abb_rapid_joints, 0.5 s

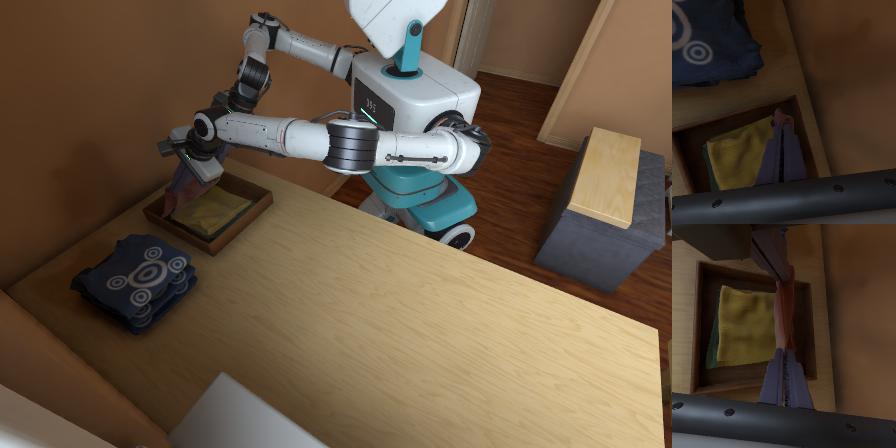R joints 112 34 -98 109 -103 87 -134, 536 -148 145, 51 -12 -85, 38 -86 35, 4. L joints 111 9 -111 69 -75 44 -91, 650 -71 142, 47 -42 -78, 33 -73 60, 2. Torso joints 207. Base. Camera 565 711 690, -29 -64 -71, -91 41 0
T_ROB_R: MoveAbsJ [111.7,34.1,-98.2,108.8,-103.2,86.8,-133.6], vmax, fine, tool0;
T_ROB_R: g_MoveTo 4.2;
T_ROB_L: MoveAbsJ [111.0,8.7,-111.1,68.8,-75.1,44.3,-91.0], vmax, fine, tool0;
T_ROB_L: g_MoveTo 2.0;
Set_torso [207.2];
Set_base [0.0,0.0,0.0];

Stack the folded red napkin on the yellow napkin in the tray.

T_ROB_R: MoveAbsJ [110.8,32.9,-98.6,110.1,-104.2,86.7,-131.0], vmax, fine, tool0;
T_ROB_R: g_MoveTo 6.5;
T_ROB_L: MoveAbsJ [111.1,10.0,-112.1,71.4,-76.1,44.0,-89.8], vmax, fine, tool0;
T_ROB_L: g_MoveTo 1.0;
